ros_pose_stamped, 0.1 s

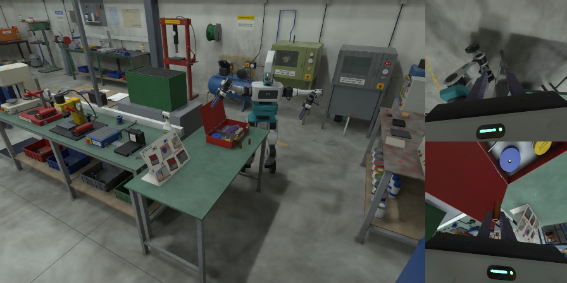R 544 -578 355, 16 -56 -81, 95 30 -2, 21. L 329 322 150, -5 -29 -95, 99 -17 0, 50. Base. Camera 2701 -496 1219, -87 -3 -50, -3 100 0
right_pose: {position: {x: 0.5442, y: -0.5783, z: 0.3546}, orientation: {x: 0.560, y: 0.770, z: -0.188, w: 0.242}}
right_gripper: {position: 0.0212}
left_pose: {position: {x: 0.3286, y: 0.3225, z: 0.1502}, orientation: {x: 0.755, y: 0.638, z: -0.115, w: 0.097}}
left_gripper: {position: 0.0499}
base: {forward: 0.0000, left: 0.0000, turn_left: 0.000}

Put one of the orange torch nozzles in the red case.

right_pose: {position: {x: 0.5462, y: -0.5532, z: 0.3140}, orientation: {x: 0.621, y: 0.719, z: -0.210, w: 0.230}}
right_gripper: {position: 0.0005}
left_pose: {position: {x: 0.3285, y: 0.3225, z: 0.1502}, orientation: {x: 0.755, y: 0.638, z: -0.115, w: 0.097}}
base: {forward: -0.0001, left: 0.0000, turn_left: 0.000}
